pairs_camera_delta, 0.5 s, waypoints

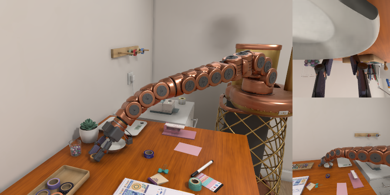R -195 219 827, -60 77 -21, 59 25 -77, 37. Camera 474, 1 -96 -29

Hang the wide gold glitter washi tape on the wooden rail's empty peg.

position x=+34 y=-140 z=+18 rotation rx=+9.0 ry=-6.1 rz=+5.7 grip=-5
